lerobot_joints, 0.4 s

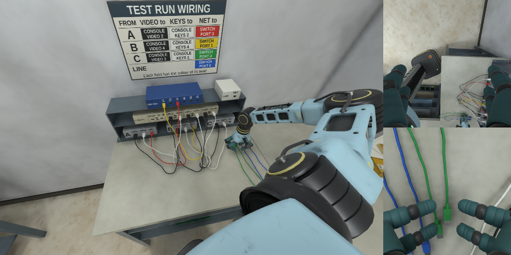R joints 24 95 -61 97 92 -55 -55, 322 -521 33, -4 2 -100, 54 84 0, 24, tips 19 -20 109, 19 20 109, -19 20 109, -19 -20 109. L joints 148 17 -146 40 -33 115 -17, 500 276 574, 0 0 -100, 91 -43 0, 112, tips 19 66 131, 19 -66 131, -19 -66 131, -19 66 131. Torso joints 764. Base. Head -38 45. Camera 117 -52 647, 56 -44 -71, -62 -79 0
{"right_j1.pos": 23.8, "right_j2.pos": 94.9, "right_j3.pos": -60.5, "right_j4.pos": 97.0, "right_j5.pos": 92.1, "right_j6.pos": -55.0, "right_j7.pos": -54.9, "right_grip.pos": 22, "right_thumb_x.pos": 18.6, "right_thumb_y.pos": -20.1, "right_thumb_z.pos": 109.0, "right_index_x.pos": 18.6, "right_index_y.pos": 20.5, "right_index_z.pos": 108.8, "right_middle_x.pos": -18.6, "right_middle_y.pos": 20.1, "right_middle_z.pos": 109.0, "right_ring_x.pos": -18.6, "right_ring_y.pos": -20.1, "right_ring_z.pos": 109.1, "left_j1.pos": 147.7, "left_j2.pos": 16.8, "left_j3.pos": -145.8, "left_j4.pos": 39.9, "left_j5.pos": -33.4, "left_j6.pos": 115.0, "left_j7.pos": -17.1, "left_grip.pos": 100, "left_thumb_x.pos": 18.6, "left_thumb_y.pos": 66.1, "left_thumb_z.pos": 131.1, "left_index_x.pos": 18.6, "left_index_y.pos": -66.1, "left_index_z.pos": 131.0, "left_middle_x.pos": -18.6, "left_middle_y.pos": -66.1, "left_middle_z.pos": 131.0, "left_ring_x.pos": -18.6, "left_ring_y.pos": 66.1, "left_ring_z.pos": 131.0, "t1.pos": 764.0, "forward.pos": 0.0, "left.pos": 0.0, "turn_left.pos": 0.0, "pan.pos": -38.1, "tilt.pos": 45.0}

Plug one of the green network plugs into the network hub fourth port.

{"right_j1.pos": 23.4, "right_j2.pos": 94.2, "right_j3.pos": -60.9, "right_j4.pos": 96.4, "right_j5.pos": 91.5, "right_j6.pos": -54.0, "right_j7.pos": -54.8, "right_grip.pos": 22, "right_thumb_x.pos": 18.6, "right_thumb_y.pos": -20.0, "right_thumb_z.pos": 109.0, "right_index_x.pos": 18.6, "right_index_y.pos": 20.4, "right_index_z.pos": 108.7, "right_middle_x.pos": -18.6, "right_middle_y.pos": 20.1, "right_middle_z.pos": 109.1, "right_ring_x.pos": -18.6, "right_ring_y.pos": -19.9, "right_ring_z.pos": 109.3, "left_j1.pos": 147.7, "left_j2.pos": 16.7, "left_j3.pos": -145.8, "left_j4.pos": 39.9, "left_j5.pos": -33.4, "left_j6.pos": 115.0, "left_j7.pos": -17.2, "left_grip.pos": 100, "left_thumb_x.pos": 18.6, "left_thumb_y.pos": 66.1, "left_thumb_z.pos": 131.1, "left_index_x.pos": 18.6, "left_index_y.pos": -66.1, "left_index_z.pos": 131.0, "left_middle_x.pos": -18.6, "left_middle_y.pos": -66.1, "left_middle_z.pos": 131.0, "left_ring_x.pos": -18.6, "left_ring_y.pos": 66.1, "left_ring_z.pos": 131.0, "t1.pos": 763.9, "forward.pos": 0.0, "left.pos": 0.0, "turn_left.pos": 0.0, "pan.pos": -38.0, "tilt.pos": 44.9}
